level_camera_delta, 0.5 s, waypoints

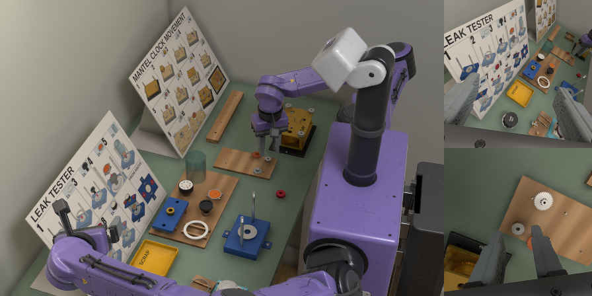R 128 1403 1602, 0 100 0, -96 0 -27, 34. L -269 1117 1032, 2 50 87, 98 -16 7, 94. Base. Camera 1461, 0 66 75, 100 0 0

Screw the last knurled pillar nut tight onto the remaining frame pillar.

R500533501 L500500500
